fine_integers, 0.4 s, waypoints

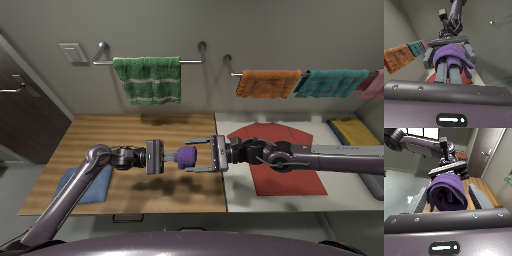R 375 10 1091, 0 99 -14, 97 3 25, 80. L 377 30 1088, -1 -99 14, -90 -5 -43, 4. Base. Head 0 52. Camera 130 0 1554, 61 0 -79, 0 -100 0
37509,1014,109053,-11729,-15085,-13129,8005,37747,2958,108840,8716,-14047,16137,378,0,0,0,17,9070

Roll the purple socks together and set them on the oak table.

37709,614,109053,-10857,-16128,-14073,7405,37722,2944,108857,8635,-14129,16218,17,14,6,1,17,9054
